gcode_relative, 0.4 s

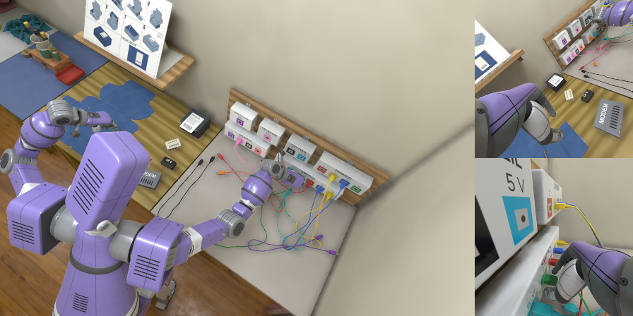R 612 -619 97, 50 -26 -83, -36 -93 8, 17, tips 15 25 124, 15 70 126, 6 44 71, -10 41 65. L 459 219 263, 0 -1 -100, -82 57 0, 15, tips 15 -25 124, 15 -68 125, 6 -43 75, -10 -40 67. Base. Camera -61 -382 1251, 51 5 -86, 27 -96 10

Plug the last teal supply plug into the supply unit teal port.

T1 G91 G1 X-46.5 Y19.6 Z32.5 A0.6 B-0.9 C1.7 S16.5
T1 M100 (middle) 0.1 -0.3 3.1
T2 G91 G1 X0.0 Y0.0 Z0.0 A0.0 B0.0 C0.0 S15.7
